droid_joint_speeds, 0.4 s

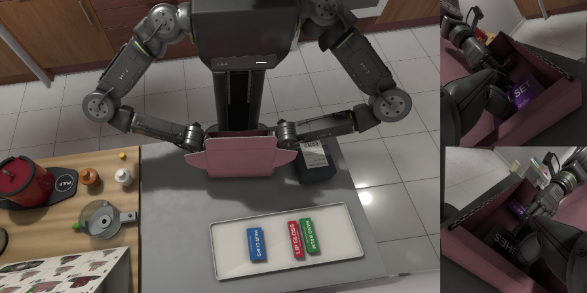R joints 46 52 -98 121 52 -34 -16, 273 -76 18, 0 0 -100, 0 100 0, 58, tips 13 3 104, 17 74 105, 3 74 105, -11 75 102, -23 74 92. L joints 59 43 -114 119 44 -30 1, 273 43 18, -1 0 -100, 2 100 0, 64, tips 13 -1 105, 18 -77 106, 3 -77 106, -10 -78 102, -24 -79 90. Torso joints 764. Base. Camera 737 -52 982, -47 -3 -88, 2 100 -5

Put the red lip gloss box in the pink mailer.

[0.09, 0.09, 0.05, 0.22, 0.04, -0.14, 0.08, 0.29, 0.000, 0.000, 0.000, 0.000, 0.000, 0.000, 0.000, 0.000, 0.000, 0.000, 0.000, 0.000, 0.000, 0.000, 0.000, 0.17, 0.07, -0.01, 0.23, 0.05, -0.12, 0.09, 0.21, 0.000, 0.000, 0.000, 0.000, 0.000, 0.000, 0.000, 0.000, 0.000, 0.000, 0.000, 0.000, 0.000, 0.000, 0.000, 0.001, 0.000, 0.000, 0.000]
